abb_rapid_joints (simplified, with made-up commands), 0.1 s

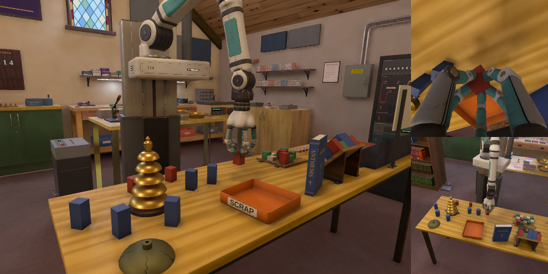R joints -29 51 115 0 13 9, 437 211 833, 0 0 -100, 94 35 0, 26, tips 0 -23 146, 20 -6 145, 8 18 145, -8 18 143, -21 -7 146. Torso joints 813. Camera 1189 -279 1055, -89 41 -19, 42 91 2
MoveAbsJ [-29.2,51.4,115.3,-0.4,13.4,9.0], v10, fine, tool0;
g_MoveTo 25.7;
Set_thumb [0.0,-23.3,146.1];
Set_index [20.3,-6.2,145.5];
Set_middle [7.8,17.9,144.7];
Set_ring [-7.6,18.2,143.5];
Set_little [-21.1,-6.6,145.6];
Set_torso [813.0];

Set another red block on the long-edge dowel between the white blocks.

MoveAbsJ [-35.9,50.4,115.4,-0.7,14.5,16.9], v300, fine, tool0;
g_MoveTo 10.7;
Set_thumb [0.0,4.1,129.4];
Set_index [-13.7,3.9,120.0];
Set_middle [1.3,-14.1,123.7];
Set_ring [-2.5,-10.8,126.5];
Set_little [13.1,4.0,120.5];
